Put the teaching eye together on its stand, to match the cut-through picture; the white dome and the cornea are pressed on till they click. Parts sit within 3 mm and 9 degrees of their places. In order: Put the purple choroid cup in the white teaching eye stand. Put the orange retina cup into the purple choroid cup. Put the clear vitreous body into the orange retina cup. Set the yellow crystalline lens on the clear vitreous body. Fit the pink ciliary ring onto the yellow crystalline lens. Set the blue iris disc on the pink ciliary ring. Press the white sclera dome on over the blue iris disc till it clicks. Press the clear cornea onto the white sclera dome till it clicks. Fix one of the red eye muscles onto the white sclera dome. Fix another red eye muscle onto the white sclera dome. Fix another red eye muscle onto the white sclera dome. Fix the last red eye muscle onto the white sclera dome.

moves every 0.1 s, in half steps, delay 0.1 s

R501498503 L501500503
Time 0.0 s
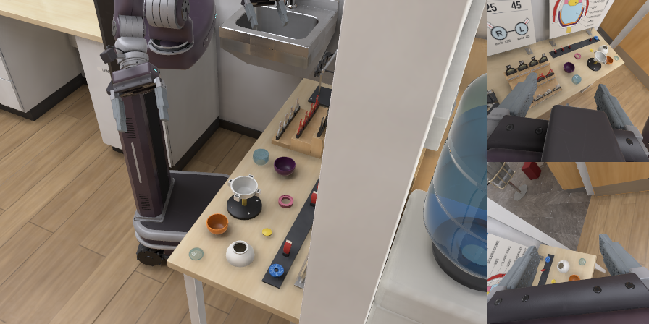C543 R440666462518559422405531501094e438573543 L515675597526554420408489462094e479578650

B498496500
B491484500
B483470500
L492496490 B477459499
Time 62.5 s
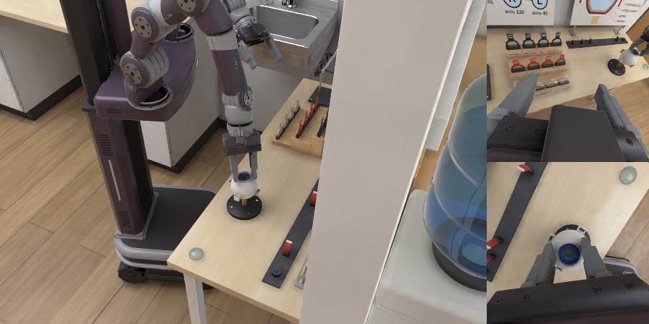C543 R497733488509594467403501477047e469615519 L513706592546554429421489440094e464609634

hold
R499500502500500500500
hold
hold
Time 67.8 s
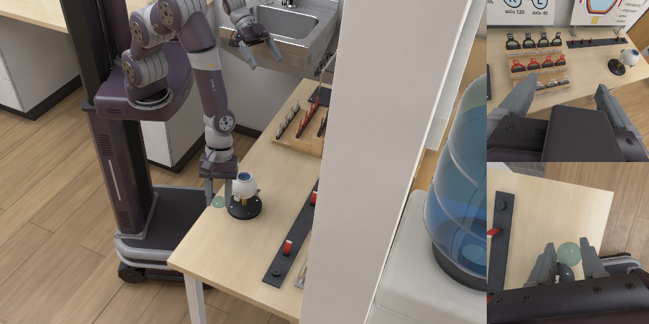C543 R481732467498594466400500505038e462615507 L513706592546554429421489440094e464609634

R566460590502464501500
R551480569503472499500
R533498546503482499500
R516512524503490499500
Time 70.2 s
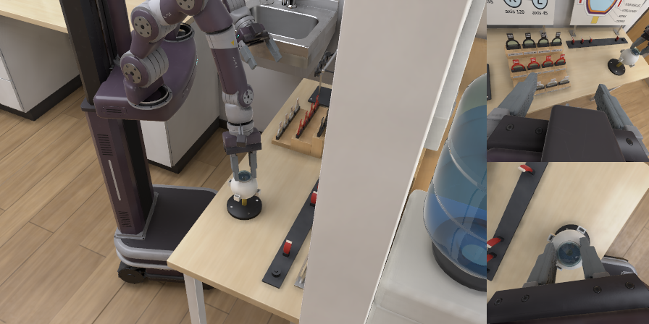C543 R497732488508594468403500477038e468614519 L513706592546554429421489440094e464610634

R499496502
hold
hold
hold
R499498502500500500512
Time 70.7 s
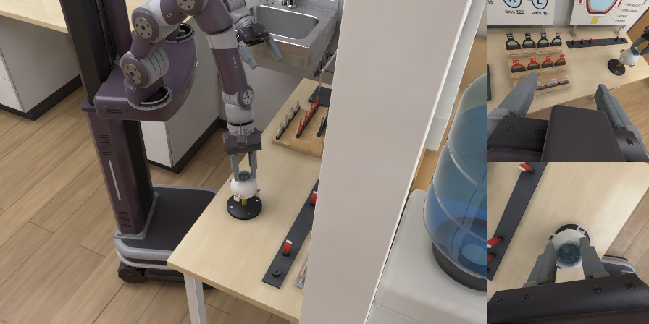C543 R497732488508594468403500477038e468614519 L513706592546554429421489440094e464609634

hold
hold
hold
hold
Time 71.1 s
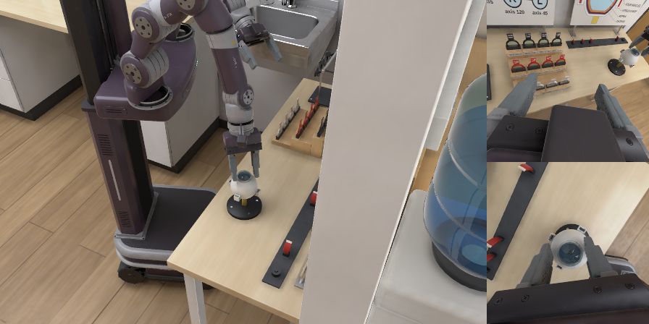C543 R497732488508594468403500477050e468614519 L513706592546554429421489440094e464609634

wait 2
R497490501
R497482501
R499476502
R502476501502502501500
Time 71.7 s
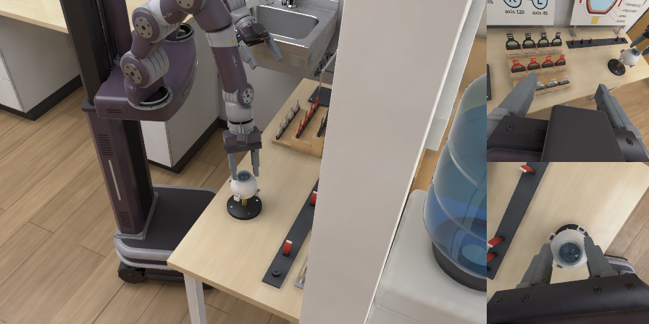C543 R497730488508594468403500477050e467612520 L513706592546554429421489440094e464609634

R512480503506502501500
R525486506508502503486
R545492511514504504500
R561498516518510504500
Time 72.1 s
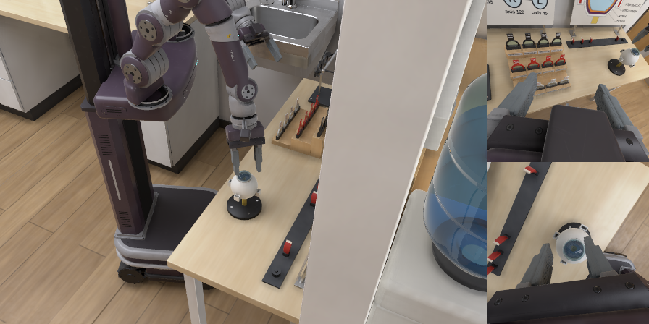C543 R500726488506596472402499478036e468611520 L513706592546554429421489440094e464609634

R585506522526522507500
R604512529528532508500
R620518534521544504500
R623526534508552498500
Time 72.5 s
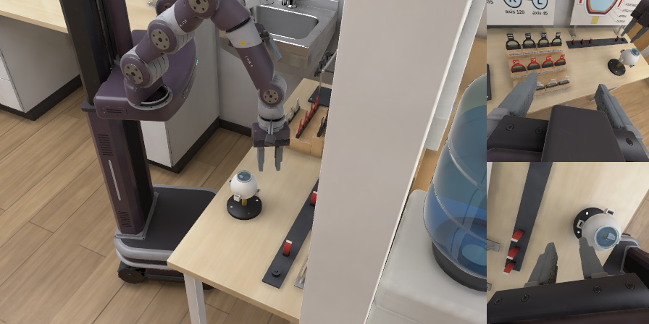C543 R519728493497599488400496495036e481621519 L513706592546554429421489440094e464609634

R621538532500554496500
R615548531497552493500
R595560526495544492500
R571568518497532493500
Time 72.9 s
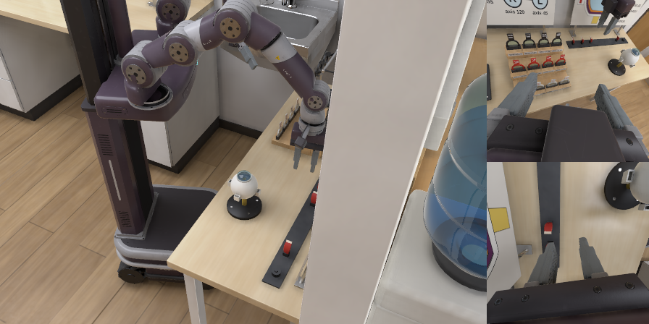C543 R544736501495599491405498532036e496639522 L513706592546554429421489440094e464609634

R539560510499520494500
R515544502
R501522498
hold
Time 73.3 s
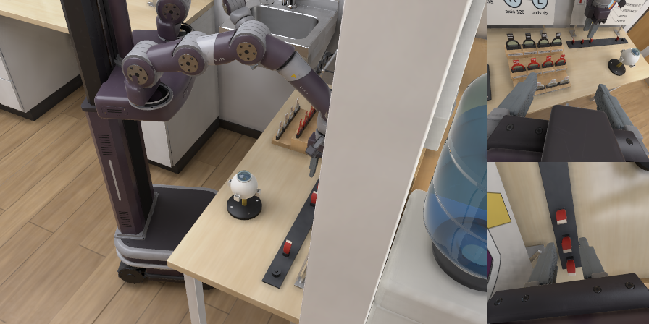C543 R552747503496600491410500543036e500649522 L513706592546554429421489440094e464609634

hold
hold
R501510498499502497500
R503522495499504497500
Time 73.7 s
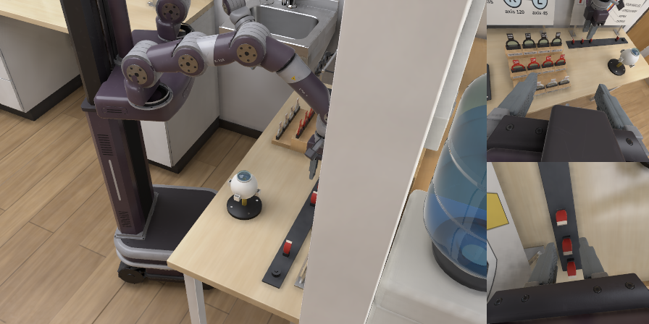C543 R551748502497600491410501543036e500649522 L513706592546554429421489440094e464609634

R501532494
R499534497
R497528501
R497518501
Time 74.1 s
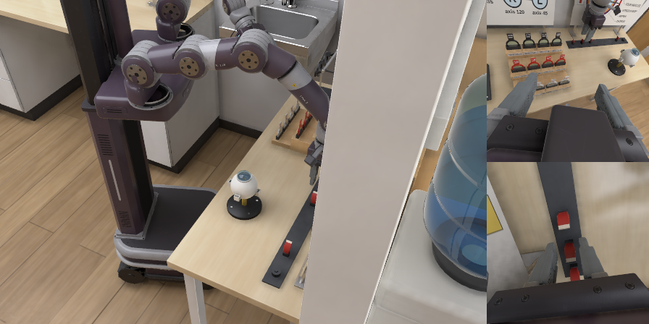C543 R552755501497600491410501544036e501655521 L513706592546554429421489440094e464609634

R500506500
hold
hold
R497498501500500500476
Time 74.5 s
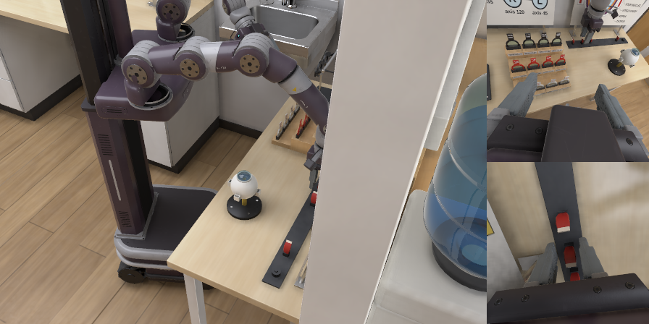C543 R552756501497600491410502544036e502656521 L513706592546554429421489440094e464609634

hold
hold
hold
hold
R497498501500500500493
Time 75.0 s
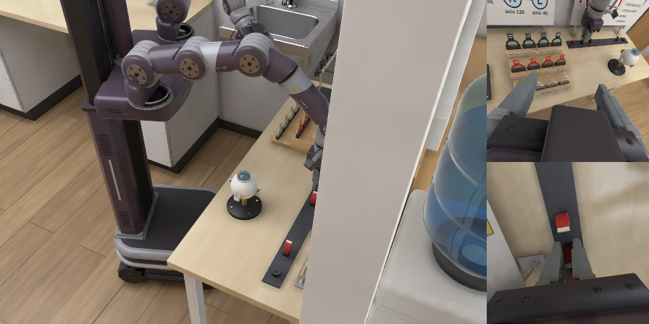C543 R552756501497600491410502544017e502656521 L513706592546554429421489440094e464609634

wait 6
R497482501
R494464501498502499500
R484442499496508495500
R469428500493518493500
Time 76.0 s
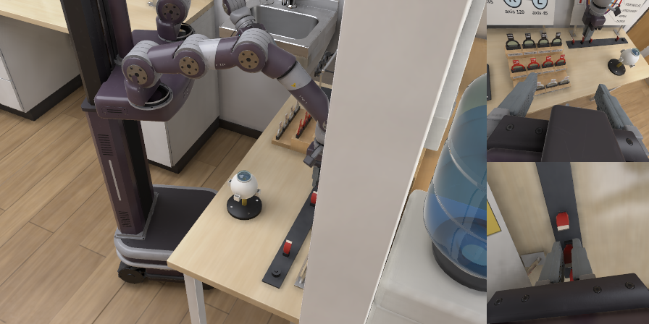C543 R551750501499600490411504546017e500649521 L513706592546554429421489440094e464609634

R448420496485530486500
R429422496480540478500
R419430497480544476500
R418440499484548476500
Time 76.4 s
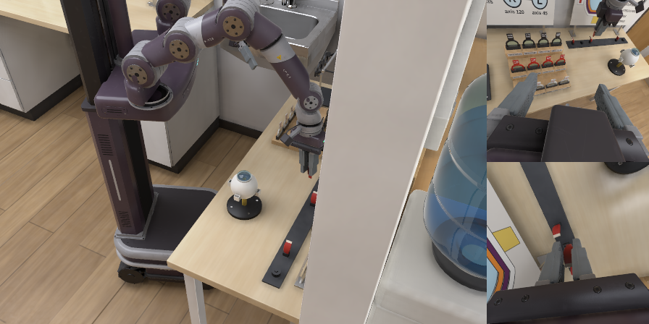C543 R538735500510597478428522566017e488627525 L513706592546554429421489440094e464609634

R415446497492554479500
R406448496498560480500
R395452494504566482500
R388456494511570483500
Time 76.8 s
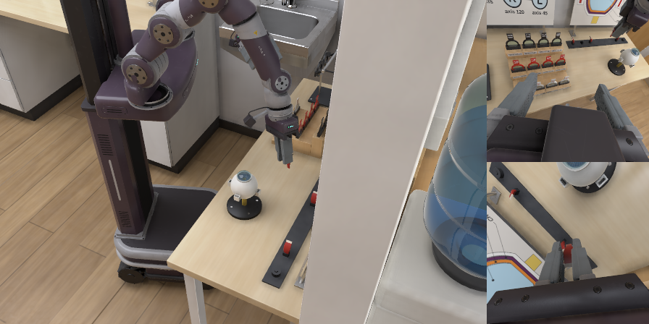C543 R519724499514595471465532588017e474613527 L513706592546554429421489440094e464609634

R385466495519572488500
R384478494526574495500
R387500493532572501500
R394522496536566503500
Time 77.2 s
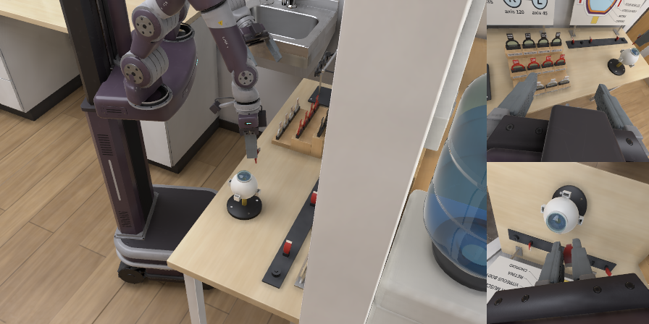C543 R496720497507598482515517597017e460605524 L513706593546554429421489440094e464609634

R421548498531554503500
R449566499524542503500
R475562499514524504500
R490544501506510501500
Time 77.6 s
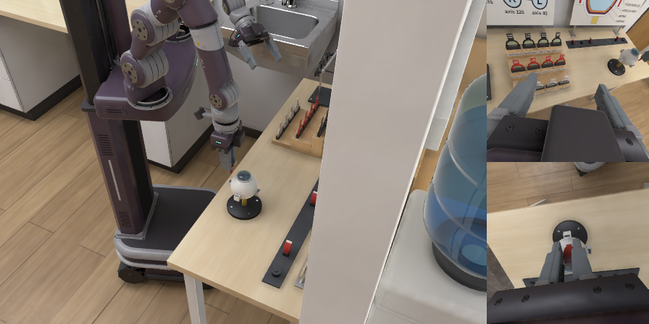C543 R484731496502600498543501590017e461608516 L513706592546554429421489440094e464609634

R497522501
hold
R497498501498500499500
hold
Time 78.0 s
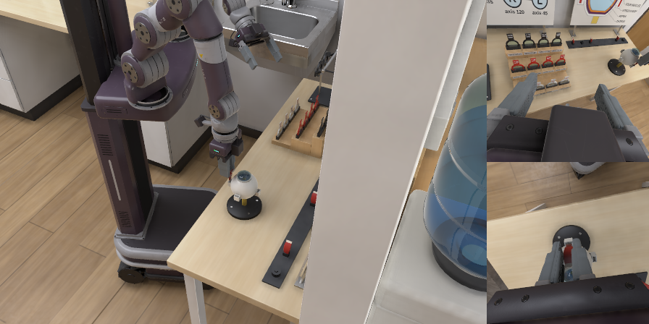C543 R484735496502600499545500589017e464613511 L513706592546554429421489440094e464609634

R499498502
hold
R502502501501500506500
R502504501502498508500
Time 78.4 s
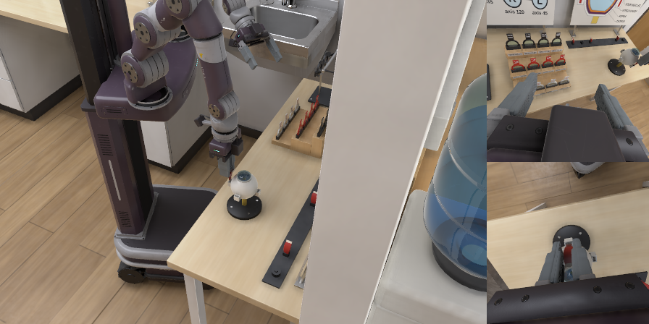C543 R484735496500600499545500589017e465613511 L513706592546554429421489440094e464609634

R500508500
R500510500
R497510501
R499510502
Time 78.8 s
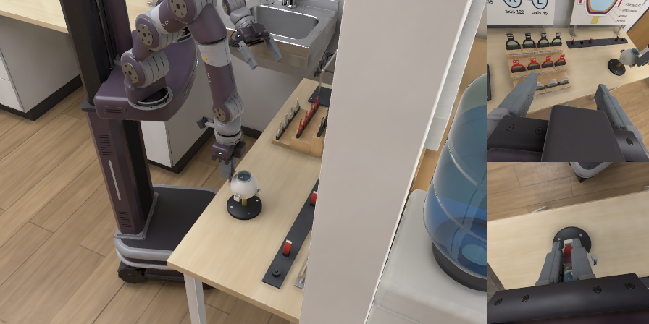C543 R485737496498600500544501590017e467615510 L513706592546554429421489440094e464609634

R499510502
R499508502
R497504501
hold
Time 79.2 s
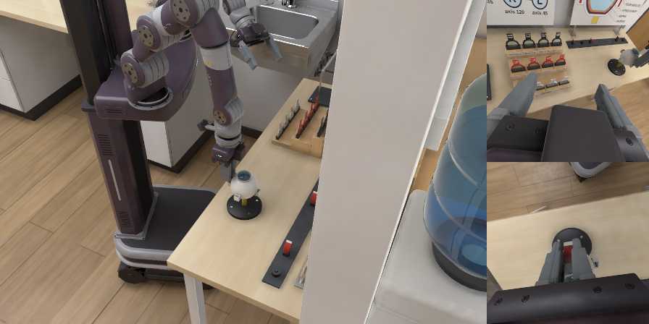C543 R485739496498600500544501590017e468616509 L513706592546554429421489440094e464609634

hold
R499500502
R499500502500500500511
hold
hold
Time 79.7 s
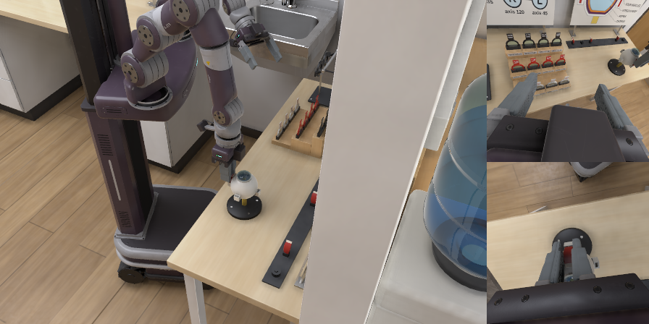C543 R484740496498600500544501590028e468616509 L513706592546554429421489440094e464609634

hold
R499494502
R499480502
R501464503
